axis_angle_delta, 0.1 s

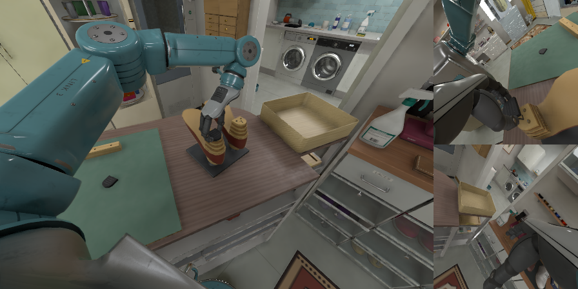R 420 -379 403, 0 0 -100, 100 0 0, 96, tips 15 -12 123, 21 106 124, 4 106 125. L 456 208 202, 0 0 -100, 99 -16 0, 36, tips 15 -19 124, 24 -70 126, 7 -72 125. Base. Head 27 45. Camera 133 37 511, 64 32 -70, 45 -89 0

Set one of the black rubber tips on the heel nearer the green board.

right position: 0.0 0.0 0.0
left position: 0.4 0.2 -0.1; rotation: -0.45 0.89 0.00 0.5; gripper: 2.2; thumb: 0.1 -1.0 -0.2; index: -0.1 0.6 -0.1; middle: 0.0 0.3 -0.1
base: 0.0 0.0 0.0
head: -0.1 0.0
